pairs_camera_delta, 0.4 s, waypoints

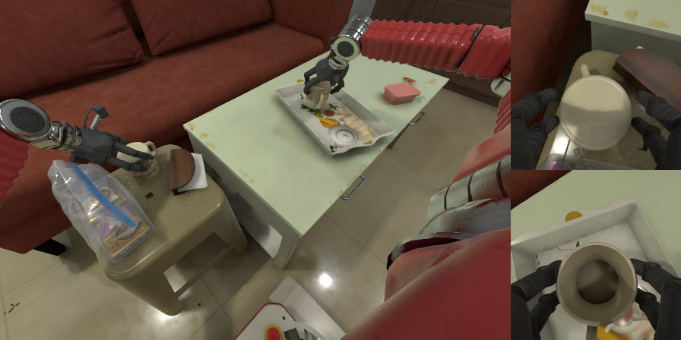R 231 -301 728, -3 9 99, 100 -5 4, 71, tips 19 -43 147, 18 44 147, -18 46 147, -18 -43 147. L -348 -44 572, 29 15 94, 84 43 -33, 92, tips 18 54 146, 18 -54 146, -18 -54 147, -18 54 147. Camera 926, 0 -61 -79

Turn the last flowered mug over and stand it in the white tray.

R: position x=+0 y=+7 z=+9 rotation rx=-0.1 ry=+0.0 rz=+0.0 grip=-14 thumb thumb_x=+0 thumb_y=+17 thumb_z=-2 index index_x=+0 index_y=-27 index_z=-4 middle middle_x=+0 middle_y=-26 middle_z=-3 ring ring_x=+0 ring_y=+27 ring_z=-4 | L: position x=+0 y=+6 z=+9 rotation rx=+0.1 ry=-0.1 rz=+0.0 grip=-6 thumb thumb_x=+1 thumb_y=+0 thumb_z=+0 index index_x=+0 index_y=+1 index_z=+1 middle middle_x=+0 middle_y=+2 middle_z=+0 ring ring_x=+0 ring_y=-2 ring_z=+0
